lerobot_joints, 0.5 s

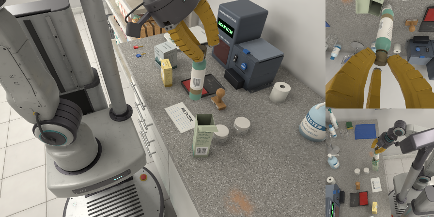R joints -71 -9 91 64 -30, 181 356 340, 18 52 -84, -96 -11 -27, 24. Torso joints 452. Camera 514 141 582, -64 23 -73, 37 93 -4
{"j1.pos": -71.0, "j2.pos": -8.5, "j3.pos": 91.4, "j4.pos": 64.0, "j5.pos": -29.6, "grip.pos": 24, "t1.pos": 452.5}

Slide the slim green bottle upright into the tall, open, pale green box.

{"j1.pos": -65.6, "j2.pos": -4.9, "j3.pos": 90.9, "j4.pos": 60.8, "j5.pos": -30.0, "grip.pos": 20, "t1.pos": 452.5}
